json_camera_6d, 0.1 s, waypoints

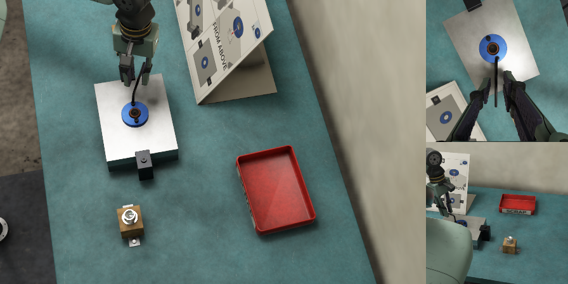R -164 -144 1541, -7 57 82, -98 -20 6, 23. Base. Camera 1443, 4 -44 -90
{"arm": {"position": [-0.164, -0.144, 1.541], "rotation": [-0.201, 0.796, -0.571, -0.977, -0.202, 0.061], "gripper": 0.023}, "base": [0.000, 0.000, 0.000]}

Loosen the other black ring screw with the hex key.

{"arm": {"position": [-0.165, -0.142, 1.545], "rotation": [-0.200, 0.796, -0.571, -0.978, -0.202, 0.060], "gripper": 0.022}, "base": [0.001, 0.000, 0.000]}
